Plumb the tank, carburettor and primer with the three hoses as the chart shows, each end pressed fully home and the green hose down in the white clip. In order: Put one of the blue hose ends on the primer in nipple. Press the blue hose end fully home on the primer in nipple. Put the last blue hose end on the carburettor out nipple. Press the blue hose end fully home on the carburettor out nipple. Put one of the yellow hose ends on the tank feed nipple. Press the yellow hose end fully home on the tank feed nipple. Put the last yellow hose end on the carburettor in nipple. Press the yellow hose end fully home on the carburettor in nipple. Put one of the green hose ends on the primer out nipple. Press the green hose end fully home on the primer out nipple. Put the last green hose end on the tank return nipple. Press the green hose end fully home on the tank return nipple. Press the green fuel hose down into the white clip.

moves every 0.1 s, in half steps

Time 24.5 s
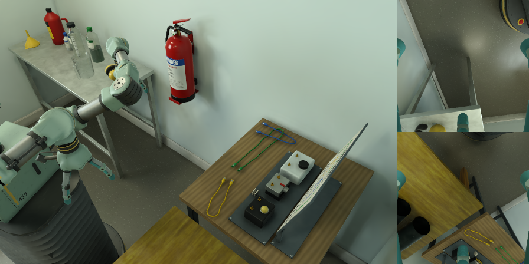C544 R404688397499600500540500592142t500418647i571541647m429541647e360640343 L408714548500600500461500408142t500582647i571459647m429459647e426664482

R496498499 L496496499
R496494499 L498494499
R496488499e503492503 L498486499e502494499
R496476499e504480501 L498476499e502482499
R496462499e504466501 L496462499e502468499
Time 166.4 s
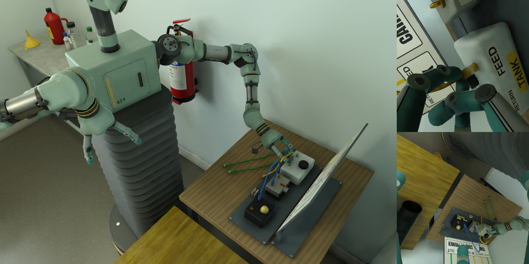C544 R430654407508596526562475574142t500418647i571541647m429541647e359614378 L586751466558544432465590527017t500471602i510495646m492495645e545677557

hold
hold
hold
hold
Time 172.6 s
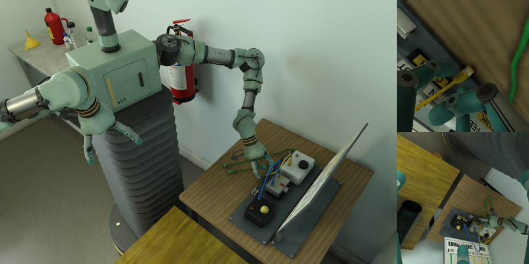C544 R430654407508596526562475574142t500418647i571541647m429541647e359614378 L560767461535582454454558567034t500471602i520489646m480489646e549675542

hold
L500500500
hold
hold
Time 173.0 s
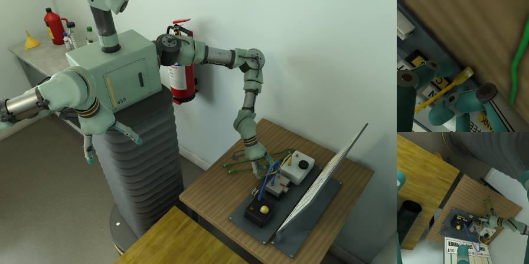C544 R430654407508596526562475574142t500418647i571541647m429541647e359614378 L560767460534582454455557568034t500471602i520489646m480489646e549675542

hold
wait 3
L499498504
hold
hold
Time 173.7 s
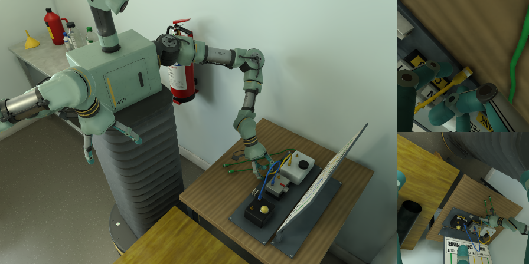C544 R430654407508596526562475574142t500418647i571541647m429541647e359614378 L560768461534582454454557568034t500471602i520489646m480489646e549675542

hold
hold
Li482510496m518510496
Li480511494m520511494
Li482510494m518510494
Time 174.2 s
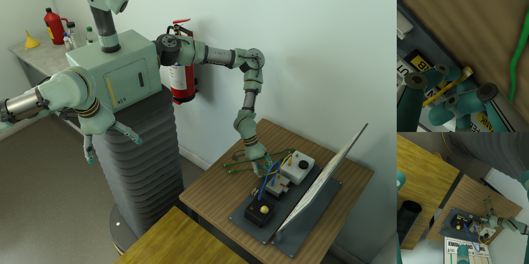C544 R430654407508596526562475574142t500418647i571541647m429541647e359614378 L560767461534582454455557568019t500471602i511495646m489496645e549675542

Li480510490m519510490
Li477510487m522509487
Li478508487
Li479505488m522505488
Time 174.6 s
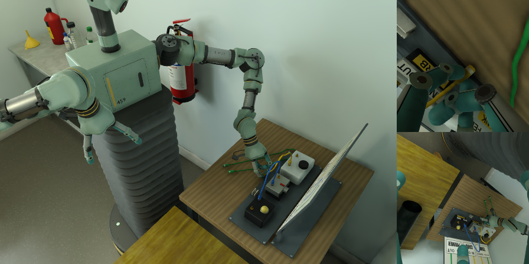C544 R430654407508596526562475574142t500418647i571541647m429541647e359614378 L560767460534582454455558568017t500471602i510500645m490500645e549675542

Li479504489
hold
hold
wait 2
L497500503
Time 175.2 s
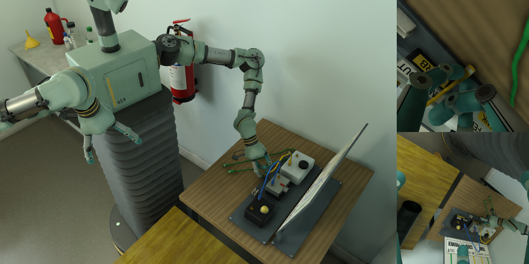C544 R430654407508596526562475574142t500418647i571541647m429541647e359614378 L560767460534582454455558568017t500471602i510499646m490500645e549675542

L497494505
L494486507
L494474507e504482501
L495458505
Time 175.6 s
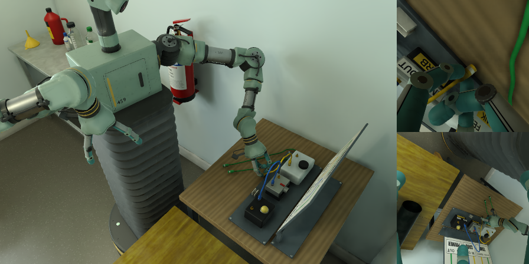C544 R431654407508596526562475574142t500418647i571541647m429541647e359614378 L559765461534582454455557568017t500471602i511500646m490501645e550673543

L495448505497498497500
L497440503493498494500
L501436498488496491500
L508434492481496487500
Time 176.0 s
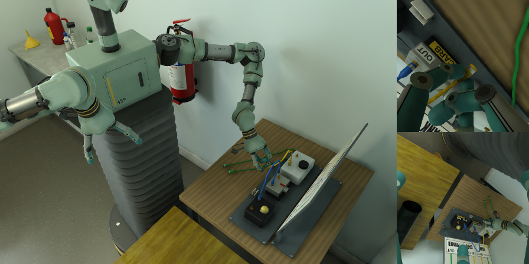C544 R430654407508596526562475574142t500418647i571541647m429541647e359614378 L559756461537580452455561566017t500471602i511500646m490501645e550669547

L512436485476494483500
L520442480472494482500
L524448473470492480500
L529462470470494480500
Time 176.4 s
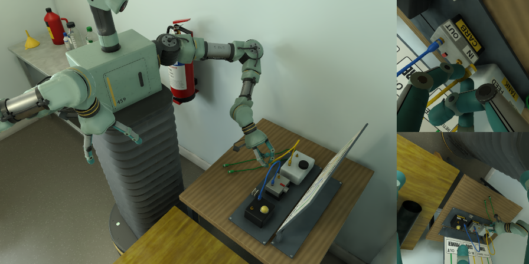C544 R430654407508596526562475574142t500418647i571541647m429541647e359614378 L563746458546567442460574554017t500471602i511500646m490501645e549670551

L529476469474494481500e498524485
L529492469479496486500e500524477
L527502470484496490500e501522473
L521510475489498493500
